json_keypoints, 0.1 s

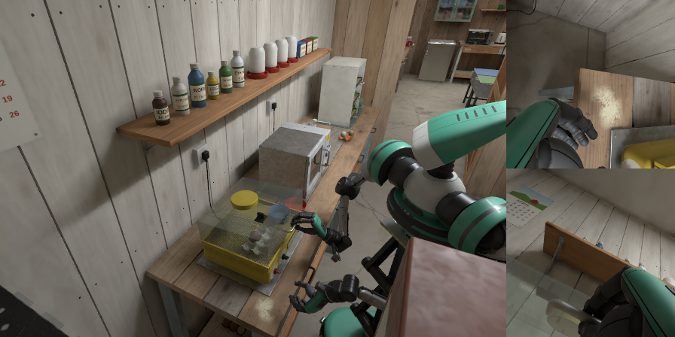R 429 -218 1059, 86 -51 -11, 8 -8 99, 0, tips 15 39 123, 20 51 124, 4 48 123, -12 48 122, -27 54 109. L 515 9 955, 28 -90 -33, -48 -43 76, 34, tips 15 -22 124, 21 -72 125, 4 -71 125, -13 -72 122, -28 -74 110. Camera 841 615 1882, -24 -82 -52, -96 29 -2
{"right": {"points": [326.5, -156.8, 1072.0, 428.4, -216.8, 1049.0, 430.0, -218.3, 1068.8], "thumb": [15.3, 39.2, 123.5], "index": [20.4, 50.8, 123.7], "middle": [4.1, 47.9, 122.6], "ring": [-12.4, 48.2, 121.9], "little": [-27.5, 54.4, 109.4]}, "left": {"points": [480.9, 116.9, 994.6, 502.0, -2.8, 975.4, 527.9, 20.8, 934.0], "thumb": [15.2, -22.2, 124.4], "index": [20.8, -71.7, 125.3], "middle": [4.0, -71.3, 125.2], "ring": [-12.5, -72.0, 121.6], "little": [-27.9, -73.8, 109.6]}}

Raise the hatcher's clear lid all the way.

{"right": {"points": [334.6, -165.6, 1122.7, 435.6, -224.4, 1093.9, 437.8, -226.8, 1113.6], "thumb": [17.8, 59.1, 115.3], "index": [20.5, 44.5, 121.6], "middle": [4.1, 47.1, 122.1], "ring": [-12.4, 48.1, 121.9], "little": [-27.0, 52.4, 109.0]}, "left": {"points": [479.9, 117.1, 995.1, 501.0, -2.6, 975.8, 527.0, 21.0, 934.5], "thumb": [15.4, -22.3, 124.4], "index": [20.8, -72.1, 125.2], "middle": [3.9, -71.1, 124.9], "ring": [-12.5, -72.1, 121.6], "little": [-27.9, -74.0, 109.6]}}
